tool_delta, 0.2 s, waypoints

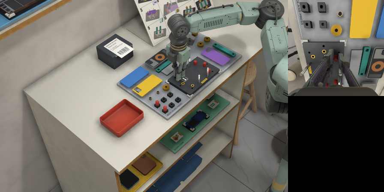R 83 1183 1218, 0 100 0, -71 0 70, 13. Base. Camera 2080, -4 73 68, 100 5 0

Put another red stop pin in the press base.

R500500504500500502508 B500500500
